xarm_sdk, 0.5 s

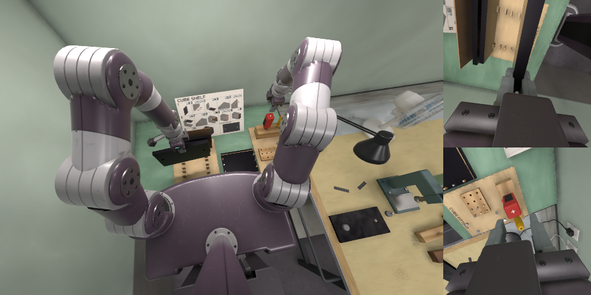R 505 -373 1137, 16 -7 -98, 97 -14 17, 44. L 332 108 1159, 0 0 -100, -100 -7 0, 16. Base. Camera 3 -14 1829, 41 -7 -91, -18 -98 0
right.set_servo_cartesian([505.4, -373.1, 1137.3, 170.0, 2.4, 81.3])
right.set_gripper_position(400)
left.set_servo_cartesian([332.1, 108.2, 1159.2, 179.9, 0.1, -86.2])
left.set_gripper_position(142)
base.move(0.0, 0.0, 0.0)

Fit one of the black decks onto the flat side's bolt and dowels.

right.set_servo_cartesian([500.0, -300.1, 1139.9, 142.0, -12.2, 60.6])
left.set_servo_cartesian([383.9, 155.9, 1235.2, 180.5, 0.3, -75.9])
left.set_gripper_position(0)
base.move(0.2, 0.1, 0.0)
